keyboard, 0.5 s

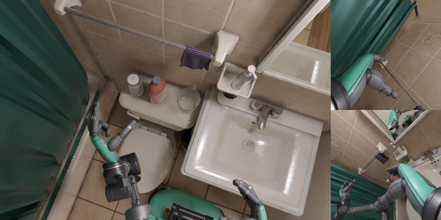R 195 841 -78, -89 10 45, 46 14 88, 96, tips 15 -12 123, 21 106 124, 4 106 125, -13 107 122, -28 104 102. L -147 778 168, 36 7 93, 87 33 -37, 96, tips 15 12 123, 23 -106 124, 6 -106 125, -10 -40 66, -21 -39 60. Camera 2189, 0 97 23, 100 0 0

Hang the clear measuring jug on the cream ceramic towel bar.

R> a1 f21 s3 L> a1 f21 s3 i1
